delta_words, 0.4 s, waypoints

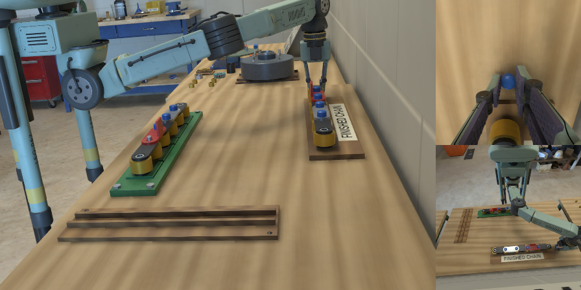R 261 356 1412, 0 100 0, 99 0 -15, 19. Base. Camera 380, -3 33 94, 100 9 0

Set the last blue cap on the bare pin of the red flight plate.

R left 28 up 64 near 29 cw 1 close 19 B500500500
